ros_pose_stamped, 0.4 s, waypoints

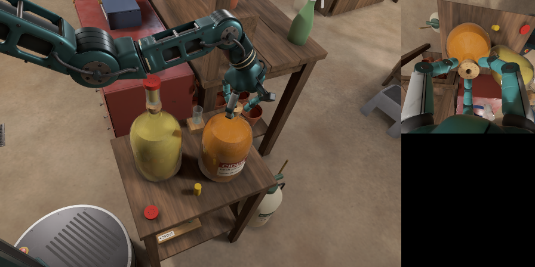R 530 -383 1020, 0 1 -100, -56 83 1, 46, tips 0 -31 151, 27 16 151, -27 16 152. Base. Camera 20 -540 1559, 55 27 -79, 53 -84 8
pose: {position: {x: 0.5298, y: -0.3834, z: 1.0197}, orientation: {x: -0.292, y: 0.957, z: 0.005, w: 0.003}}
gripper: {position: 0.0457}
thumb: {thumb_x: 0.0000, thumb_y: -0.0307, thumb_z: 0.1511}
index: {index_x: 0.0273, index_y: 0.0157, index_z: 0.1514}
middle: {middle_x: -0.0272, middle_y: 0.0157, middle_z: 0.1516}
base: {forward: 0.0000, left: 0.0000, turn_left: 0.000}

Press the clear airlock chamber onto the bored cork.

pose: {position: {x: 0.5326, y: -0.3755, z: 1.0429}, orientation: {x: -0.288, y: 0.958, z: 0.008, w: 0.000}}
gripper: {position: 0.0575}
thumb: {thumb_x: 0.0000, thumb_y: -0.0367, thumb_z: 0.1521}
index: {index_x: 0.0323, index_y: 0.0187, index_z: 0.1524}
middle: {middle_x: -0.0322, middle_y: 0.0187, middle_z: 0.1526}
base: {forward: 0.0000, left: 0.0000, turn_left: 0.001}
